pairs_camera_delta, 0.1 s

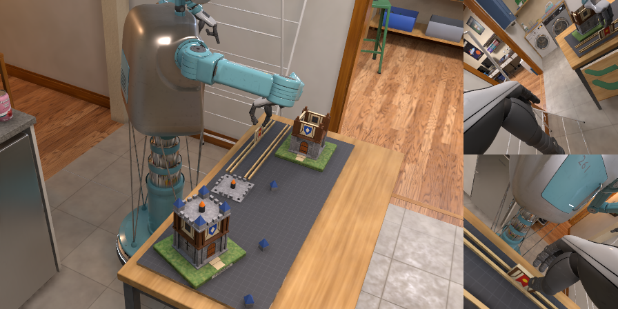R 114 -130 1892, -8 82 57, -89 -31 33, 21, tips 15 29 125, 24 65 126, 7 65 125. L -115 -539 2200, -8 82 57, -99 -10 2, 64, tips 15 8 124, 15 -100 126, 6 -43 74. Base. Camera 1059, 7 -82 -57

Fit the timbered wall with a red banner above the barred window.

R: position x=+0 y=+3 z=+2 rotation rx=+0.1 ry=+0.2 rz=-0.1 grip=+1 thumb thumb_x=+0 thumb_y=+0 thumb_z=+0 index index_x=+0 index_y=+0 index_z=+0 middle middle_x=+0 middle_y=+0 middle_z=+0 | L: position x=+0 y=+0 z=+0 grip=-1 thumb thumb_x=+0 thumb_y=-1 thumb_z=+0 index index_x=+0 index_y=-2 index_z=+0 middle middle_x=+0 middle_y=+0 middle_z=+0 | base forward=+0 left=+0 turn_left=+0.0
